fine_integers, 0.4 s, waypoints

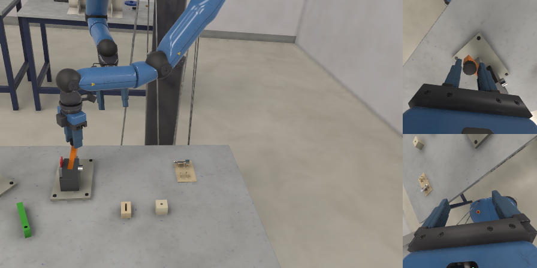R 251 -114 136, 49 29 -82, -2 -94 -35, 94. L 487 -161 111, 0 0 -100, 53 85 0, 37. Base. Camera 1389 339 827, -84 -7 -54, -16 98 13
25086,-11390,13553,-27055,1626,-7054,9400,48701,-16090,11146,8651,30178,-60,3663,0,0,0

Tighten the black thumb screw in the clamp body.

25075,-11378,13558,-27055,1625,-7058,9400,48734,-16160,11182,7992,30362,-60,1763,2,8,2
